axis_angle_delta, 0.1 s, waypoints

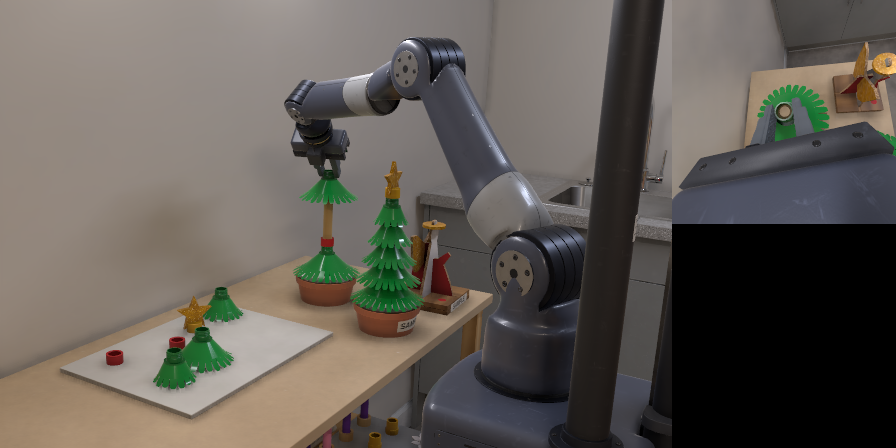R 643 -357 294, 17 -68 -71, -97 -25 0, 25. Base. Camera -239 1067 588, 50 -83 -24, -85 -52 3

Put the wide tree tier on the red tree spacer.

position: -0.1 0.0 -4.3; rotation: 0.00 -0.30 0.95 0.2; gripper: 0.0
base: 0.0 0.0 0.0
